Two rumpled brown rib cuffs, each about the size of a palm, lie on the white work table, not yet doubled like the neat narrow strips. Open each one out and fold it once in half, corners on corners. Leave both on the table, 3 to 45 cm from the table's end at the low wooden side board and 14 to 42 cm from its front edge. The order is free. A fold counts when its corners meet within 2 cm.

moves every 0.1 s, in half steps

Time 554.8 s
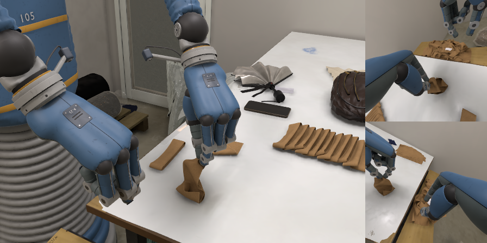C528 R472616399507599512587500451014t526547698i529602700m511570620r482565606e373465426 L518627447499600498458502591000t527436695i530411698m511428601r482431590e473494559

R500496503 L468476490504462498500t501495499
L477482492504474498500
L484486496504482498500t501494499i501505499
R499496504 L486490498504486498500
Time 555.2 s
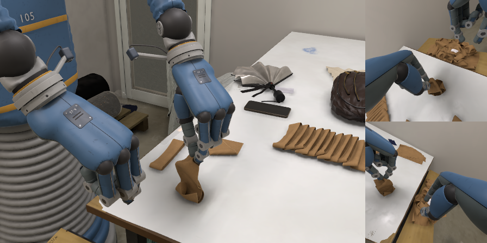C528 R473616399507599512587500451014t526547698i529602700m511570620r482565606e373465426 L515624445499600499443501582000t527436696i531412698m511428601r482431590e457486548

L486492498503486497500t501494498i501506498e462514465
L484494496501486499500t501493498i501507498e473514476
L484492496501486499500e491516486
L483492498501484499500i500507498e505516494
